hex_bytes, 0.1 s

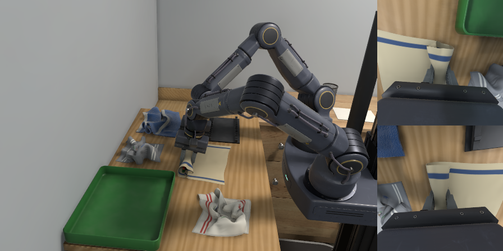R 23 686 1160, -17 99 2, 98 17 -13, 25. L 7 687 1038, -17 98 3, -98 -18 13, 25. Base. Camera 706, 1 46 89, 100 -2 0

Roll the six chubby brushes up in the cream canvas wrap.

8048017F68A580D7FBCC28018017F17688047FFC9D800800800
